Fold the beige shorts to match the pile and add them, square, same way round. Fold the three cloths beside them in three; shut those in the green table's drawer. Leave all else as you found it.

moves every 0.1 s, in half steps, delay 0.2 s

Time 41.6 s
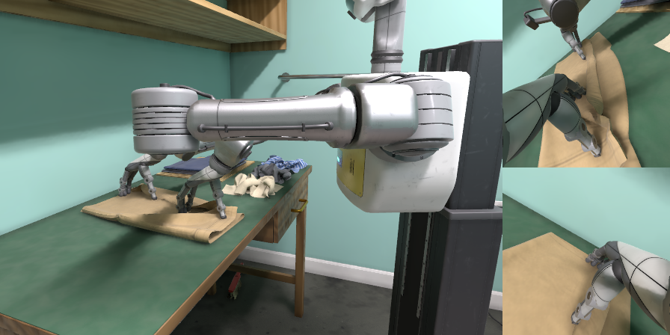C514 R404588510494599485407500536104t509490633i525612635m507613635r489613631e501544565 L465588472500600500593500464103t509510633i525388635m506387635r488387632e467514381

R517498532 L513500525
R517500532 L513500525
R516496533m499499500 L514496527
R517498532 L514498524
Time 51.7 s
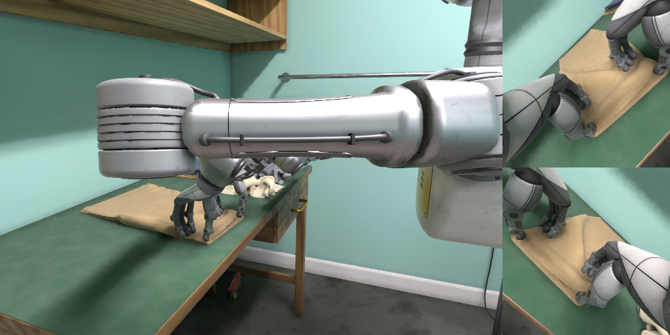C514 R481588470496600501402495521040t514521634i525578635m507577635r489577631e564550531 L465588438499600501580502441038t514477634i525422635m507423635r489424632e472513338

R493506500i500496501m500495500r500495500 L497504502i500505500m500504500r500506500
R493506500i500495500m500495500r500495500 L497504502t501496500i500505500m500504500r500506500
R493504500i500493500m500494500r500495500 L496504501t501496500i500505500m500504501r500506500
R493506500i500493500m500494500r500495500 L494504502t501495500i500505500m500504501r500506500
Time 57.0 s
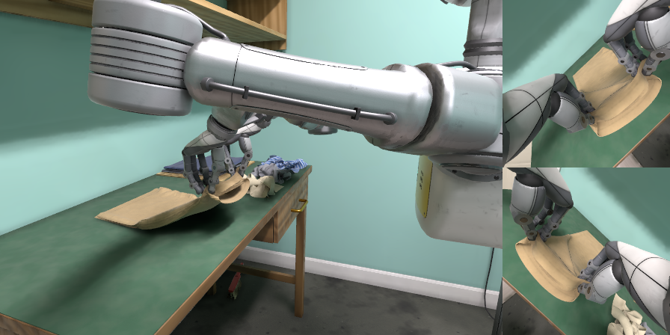C514 R487558467500600500402500518001t516535633i526552635m507553636r489552632e559531534 L473557435500600501583501444001t516462634i526445636m509443637r489449631e474495334

R524444488t505540480 L524446486500496500500t506455476
R521446488499498498500t505540480 L524446488499498498500t506455476
R521444488500498497500t505540480 L524446488t506455476
R521446488t505540480 L522446489498500497500t506455476
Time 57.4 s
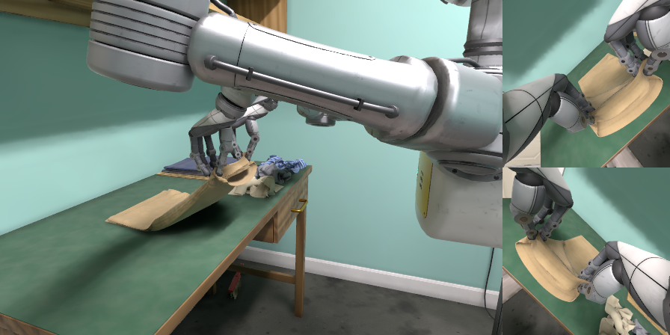C514 R492546465500600500401500516001t516535633i526552635m507553636r489552632e558523534 L478546433500600501584500446001t516462634i526445636m509443637r489449631e476489333

R522444489499500496500t505540480 L524446488498500497500t506455476
R522444489499500496500t505540480e510454508 L522444487498500497500t506455476
R522444489501500494500t505540480e515440511 L524444488498500497500t506455476
R521444488501500494500t505540480e519430509 L522446489497500495500t506455476
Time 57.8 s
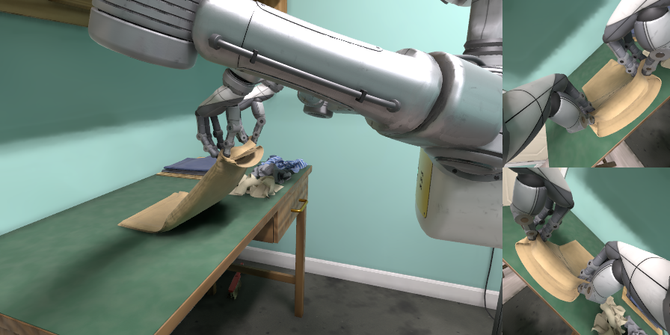C514 R496535464503600499401503515001t516535633i526552635m507553636r489552632e557515534 L483535431502600499584498446001t516462634i526445636m509443637r489449631e478483332

R521444488498500494500t505540480e519440506 L522446489t506455476
R519444489t505540480e518450505 L521446488498500497500t506455476
R521446488499500496500t505540480e521448505 L521446488498500497500t506455476
R519450489t505541480e528438505 L519450489t506455476
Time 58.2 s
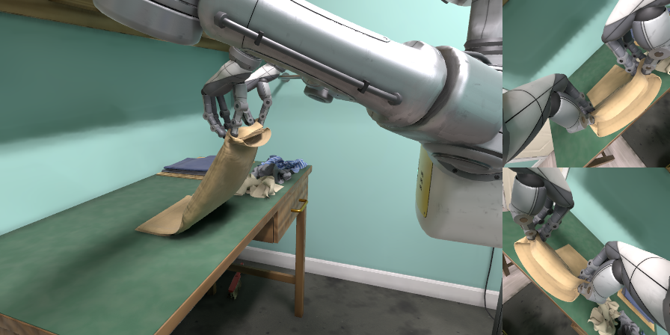C514 R501524462506600499401506515001t516535633i526552635m507553636r489552632e558502534 L487524430505600497584495446001t516462634i526445636m509443637r489449631e480477332

R518456490499500496500t505541480e528448505 L518456490498500497500t506455476
R511464492t505541480 L514466492t506455476
R508474494t505541480 L508476494499500498500t506455476
R505486497t505541480 L504488495t506455476
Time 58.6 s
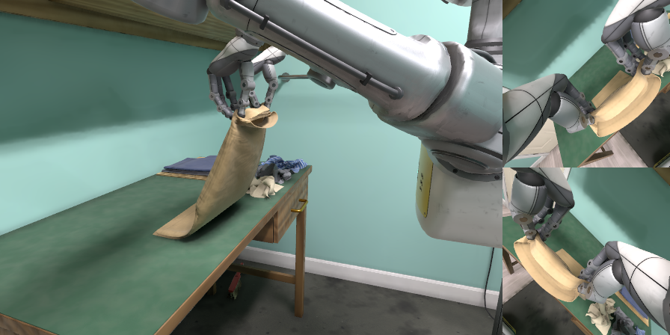C514 R504514460508600499402508515001t516536633i526552635m507553636r489552632e560490533 L491514428507600496584492446001t516462634i526445636m509443637r489449631e482472331

Rt505541480 Lt506455476
Rt505541480 L502500496t506455476
Rt505541479 Lt506455476
Rt505541479 Lt506455476
